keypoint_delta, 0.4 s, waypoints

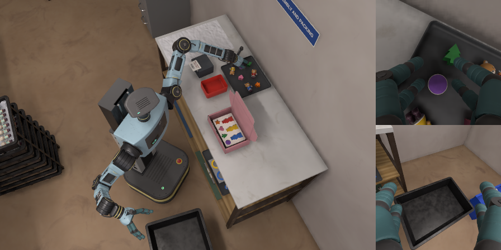R -263 1582 248, 79 53 -30, -23 -20 -95, 112, tips 19 -66 131, 19 66 131, -19 66 131, -19 -66 131. L 316 1682 1310, 53 78 33, 69 -18 -70, 41, tips 19 29 131, 19 -28 131, -19 -28 131, -19 28 131. Base. Camera 2519, -3 89 45, 100 3 0

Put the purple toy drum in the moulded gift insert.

R500500500 L500500500493502507507499493t500495500i500505500m500505500r500495500 B500500500
